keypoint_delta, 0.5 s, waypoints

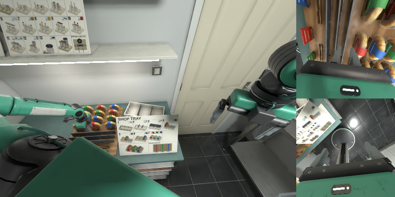R 273 283 172, 0 100 0, 90 0 -44, 110. L -446 690 406, 1 100 1, -7 -1 100, 26. Base. Head 26 43. Camera 808, 0 68 73, 100 0 0

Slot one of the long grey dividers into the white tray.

R500500500500500500500500500 L501530500501500492500500509 B500500500 E500500
